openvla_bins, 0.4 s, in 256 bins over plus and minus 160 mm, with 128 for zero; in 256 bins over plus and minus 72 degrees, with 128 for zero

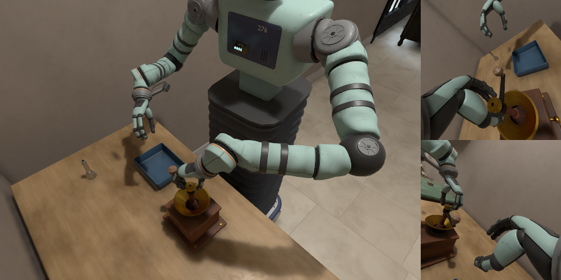R -206 -23 852, 26 93 27, -31 35 -89, 46, tips 13 10 104, 20 69 105, 5 69 105. L -56 131 739, 2 70 71, 98 14 -17, 30, tips 12 -18 104, 21 -61 106, 5 -61 105. Base. Camera 1653, -1 -70 -72

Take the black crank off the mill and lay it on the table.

128 128 128 128 128 128 147 128 128 128 128 128 128 128 128 128 128 128 128 129 187 189 83 129 125 128 127 131 127 128 130 128 128 128 128
